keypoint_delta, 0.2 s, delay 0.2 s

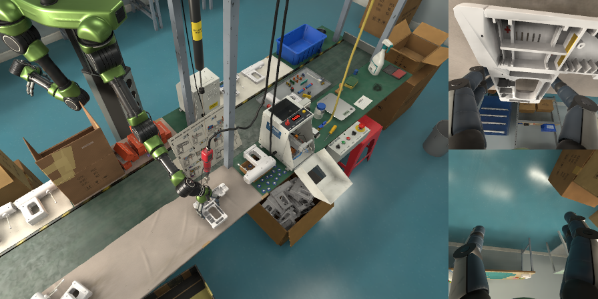R -1143 1257 1389, -28 95 14, -45 0 -89, 126, tips 0 -75 146, 12 74 147, -12 74 147. L -77 1464 660, 25 92 -30, 77 0 64, 87, tips 0 51 145, 12 -53 147, -12 -53 147. Base. Camera 2251, 0 81 58, 100 0 0

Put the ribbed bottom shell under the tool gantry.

R499500500501501500501501500t500500500i500500500m500500500 L440446452490499484511499507t500471497i500525498m500525498 B500500500
